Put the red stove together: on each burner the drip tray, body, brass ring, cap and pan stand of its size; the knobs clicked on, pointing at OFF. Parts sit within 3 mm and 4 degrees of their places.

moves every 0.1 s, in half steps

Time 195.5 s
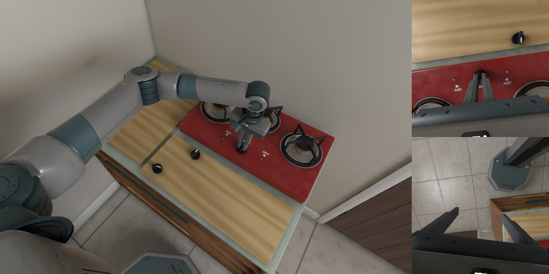C557 R569636208500600500436500577128e586592129 L538685360498600498418500558011e455620375

L498512500
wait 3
L498518502
L498524502
L498530502
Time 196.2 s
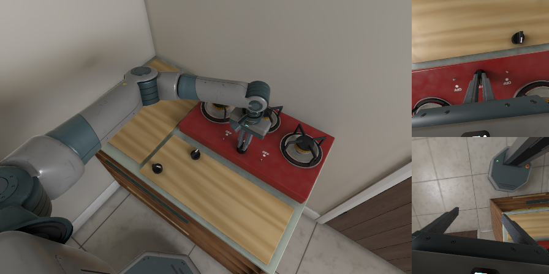C557 R569636208500600500436500577128e586593129 L538685360498600498418500558011e455620375

L498534502
L498534502
hold
hold
L498524502
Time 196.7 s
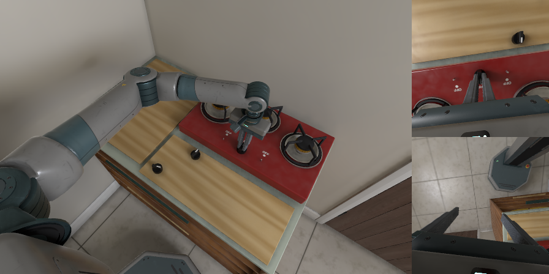C557 R569636207500600500436500577128e587593129 L538685360499600498418500558011e455621374

L498514502
L498504502
L498496502
L498494502
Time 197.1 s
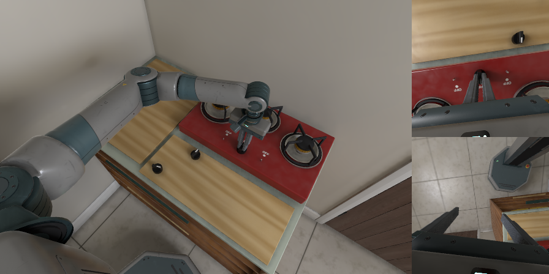C557 R569637208500600500436500577128e587593129 L538685360499600498418500558011e455621375

hold
hold
L496498500500500500500
hold
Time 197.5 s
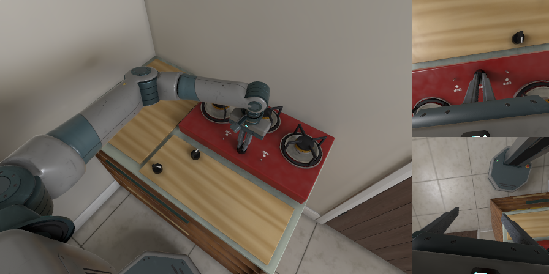C557 R569636208500600500436500577128e586593129 L538685360499600498418500558011e455620375

hold
hold
L498498500500500500510
hold
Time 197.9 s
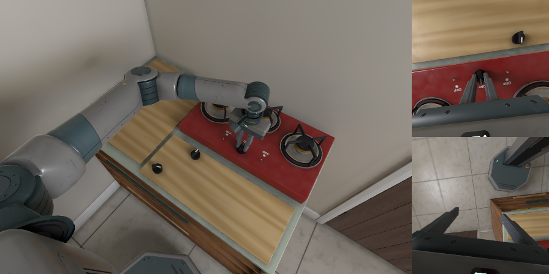C557 R569636208500600500436500577128e586592129 L538685360499600499418500558021e455620375

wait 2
L496498500
L498484500498500502500
L496468502
L474462503
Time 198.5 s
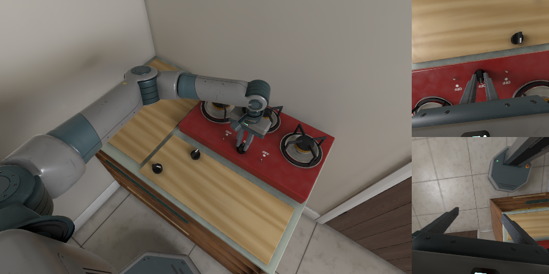C557 R569636208500600500436500577128e586592129 L538683360498600498418500558021e455619375

L437470503
L405490504502502498500
L383512504502504498503
L375528505
